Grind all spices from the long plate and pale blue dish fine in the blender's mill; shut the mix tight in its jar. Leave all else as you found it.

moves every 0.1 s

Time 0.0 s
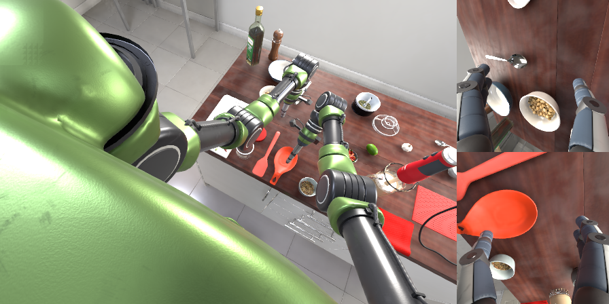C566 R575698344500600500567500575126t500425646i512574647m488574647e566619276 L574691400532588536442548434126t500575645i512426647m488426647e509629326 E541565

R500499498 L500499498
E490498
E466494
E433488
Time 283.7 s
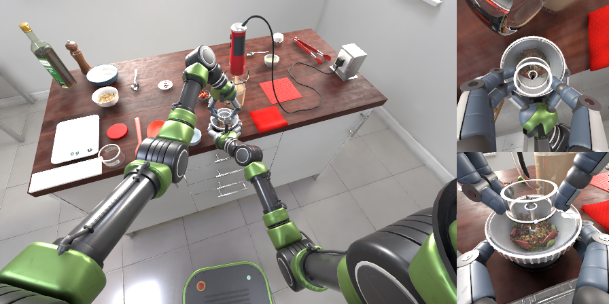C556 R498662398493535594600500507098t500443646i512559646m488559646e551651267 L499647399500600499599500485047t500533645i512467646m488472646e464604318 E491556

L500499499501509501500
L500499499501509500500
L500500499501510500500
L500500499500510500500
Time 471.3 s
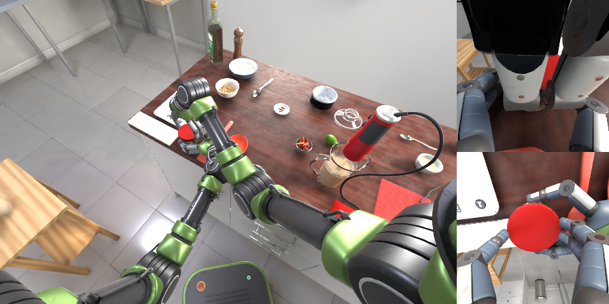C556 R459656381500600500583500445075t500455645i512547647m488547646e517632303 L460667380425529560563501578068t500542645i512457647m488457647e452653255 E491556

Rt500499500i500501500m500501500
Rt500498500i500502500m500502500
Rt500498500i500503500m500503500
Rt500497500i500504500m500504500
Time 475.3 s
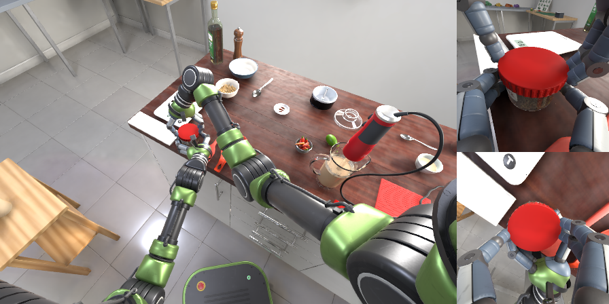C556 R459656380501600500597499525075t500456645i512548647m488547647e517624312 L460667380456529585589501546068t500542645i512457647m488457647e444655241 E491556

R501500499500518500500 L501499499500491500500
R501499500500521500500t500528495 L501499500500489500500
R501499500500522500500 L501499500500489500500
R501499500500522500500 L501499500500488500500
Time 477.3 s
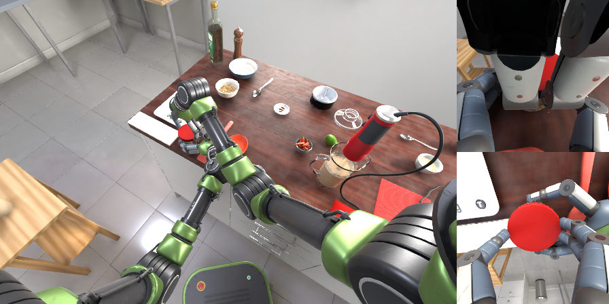C556 R459657381500600500583500444075t500455645i512548646m488547646e517632303 L460667380425529560563501578068t500542645i512457647m488457647e452653255 E491556

Rt500499500i500501500m500501500
Rt500498500i500503500m500503500
Rt500497500i500504500m500504500
Rt500493500i500506500m500506500
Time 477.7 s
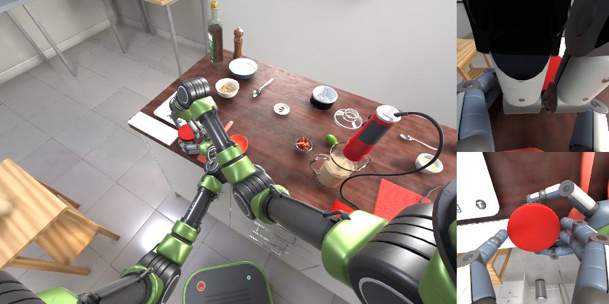C556 R459657381500600500583500445082t500451645i512551647m488550646e517632303 L459667380425529560563501578068t500542645i512457647m488457647e452653255 E491556

Rt500492500i500503500m500503500
Rt500495500i500501500
Rt500499501i500499500
hold
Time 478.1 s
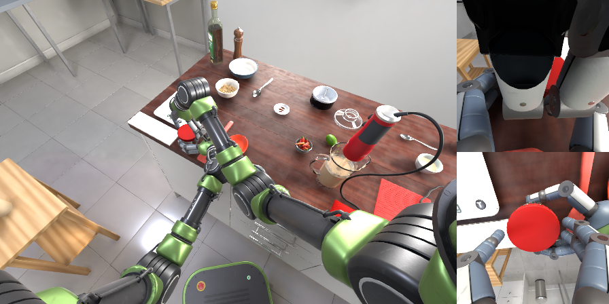C556 R459657381500600500583500445090t500446645i512553647m488553647e517632303 L459667380425529560563501578068t500542645i512457647m488457647e452653255 E491556

R500499499500497500500 L500499499500501500500
R500497498500490500500 L500499499500504500500
R500496499500484500500 L500499499500508500500
R500496499500480500500 L500499498500510500500
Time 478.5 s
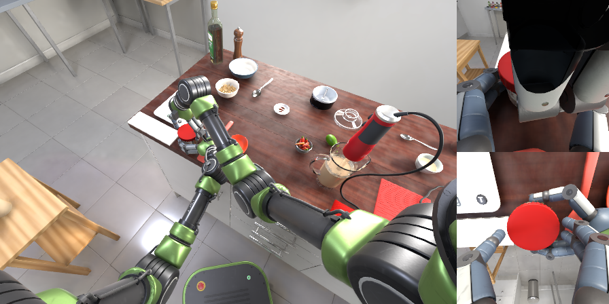C556 R458656381500600500589500454089t500446646i512553647m488553647e517631304 L459667381428529563567501575068t500542645i512457647m488457647e451653254 E491556

R501498499500479500500 L500499498500511500500
R501498498500478500500 L500499498501511500500
R500499498500478500500 L500499498501511500500
R500499499500478500500 L499499498500511500500
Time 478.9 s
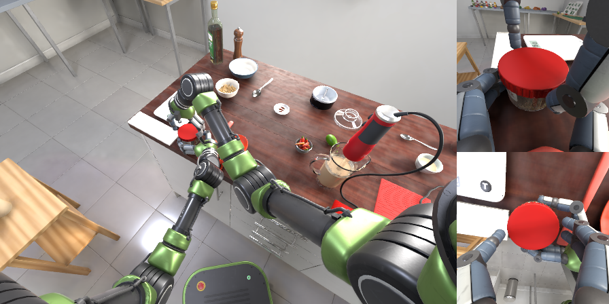C556 R459656380501600500597499477089t500446646i512553647m488553647e518630307 L460667380437529572575501566068t500542645i512457647m488457647e448654249 E491556

R500499499500478500500 L500499498500511500500
R501499499500478501500 L499499498500511500500
R500499499500478501500 L499499498500511500500
R501500499500478501500 L500499498500511500500
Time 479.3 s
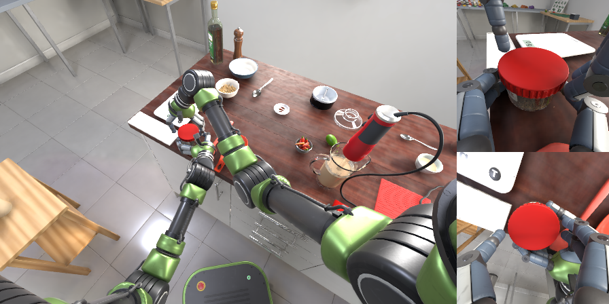C556 R459656380500600500600500502089t500446646i512553647m488553647e517627309 L459667380446529579583501556068t500542645i512457647m488457647e446655245 E491556

R501501498500478500500 L500499498500511500500
R501502498500478500500 L500499498500511500500
R500501498500481500500 L499499498501510500500
R500501499500487500500
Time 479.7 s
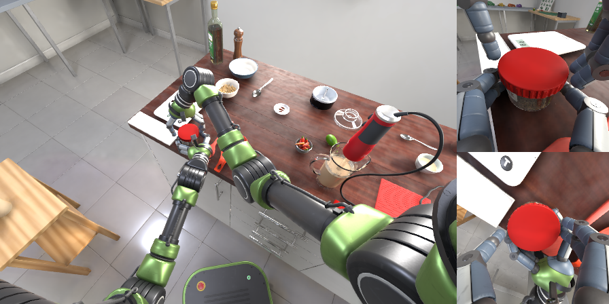C556 R459656380500600500597500525089t500446646i512553647m488553647e517625312 L459667380456529585589501546068t500542645i512457647m488457647e444655242 E491556

hold
L501499499500501500500
hold
hold
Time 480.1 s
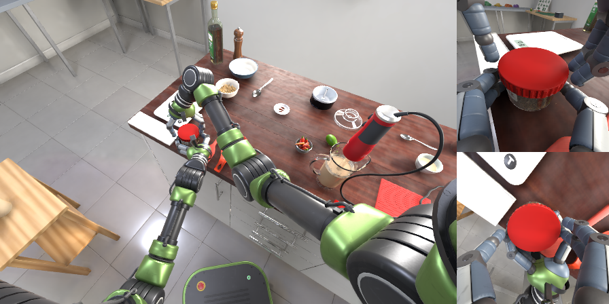C556 R459657380500600500596500528089t500446646i512553647m488553647e517624312 L459667380457529586590501544068t500542645i512457647m488457647e444655241 E491556

hold
Rt500504500i500495500m500495500
hold
Rt500504500i500495500m500495500
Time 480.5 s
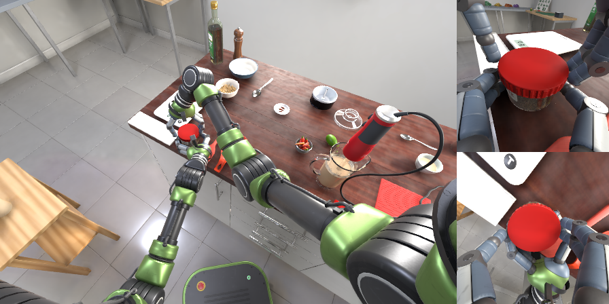C556 R459657380500600500596500528083t500449646i512549646m488549646e517624312 L460667380457529586590501544068t500542645i512457647m488457647e444655241 E491556

Rt500504500i500495500m500495500
Rt500504500i500499500m500495500
Rt500504500m500499500
Rt500499500i500499500
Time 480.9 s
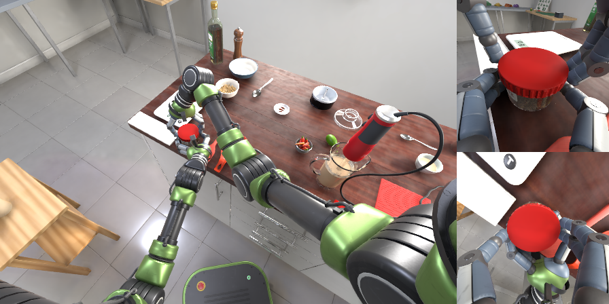C556 R459657380500600500596500528079t500452646i512549646m488548646e517624313 L459667380457529586590500544068t500542645i512457647m488457647e444655241 E491556

Rt500509499i500491500m500492500
Rt500520498i500483499m500483499
Rt500528495i500477498m500476498
R500499499500504500500i500477498 L501499499500498500500
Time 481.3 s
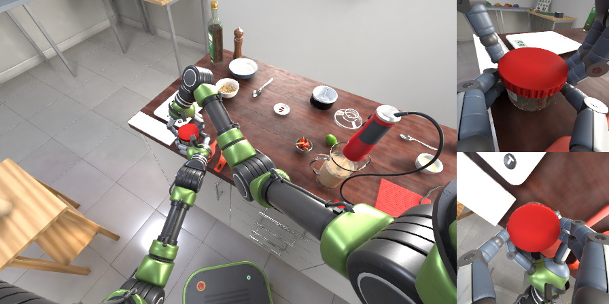C556 R459657380500600500596499528075t500455645i512547646m488547646e517624312 L460667380457529586590500544068t500542645i512457647m488457647e444655241 E491556

R500499499500511500500t500528495i500475497m500475497 L501499500500495500500
R501499499500518500500 L501499500500491500500
R501499499500522500500 L501499500500489500500
R501499499500523500500 L501499500500488500500
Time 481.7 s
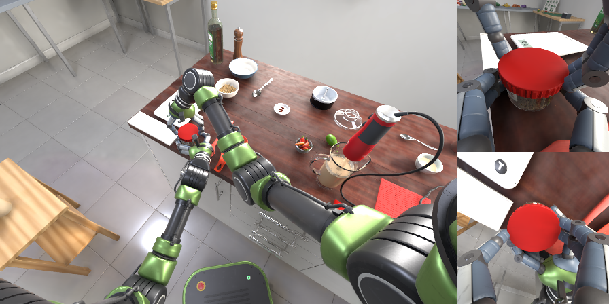C556 R459657380501600500600499510074t500455645i512547646m488547646e517626311 L460667380450529582585501552068t500542645i512457647m488457647e445655243 E491556

R501499499500523500500 L502499500500488500500
R500499499500521500500 L501499500500489500500
R500499499500518500500 L501498500501491500500
R500499499501515501500 L500498500501492500500
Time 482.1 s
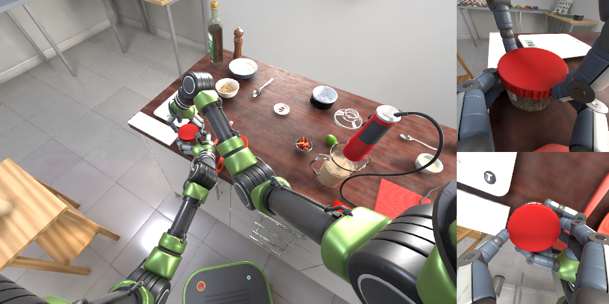C556 R458657380501600499599499488075t500455645i512547646m488547646e518628308 L460667380441529576579500561068t500541645i512457647m488456647e447655246 E491556

R501499499501513500500 L500498499500493500500
R501499499501511500500 L500499499500494500500
R501499499500508500500 L500499499500495500500
R500499499500498500500 L500499499500500500500
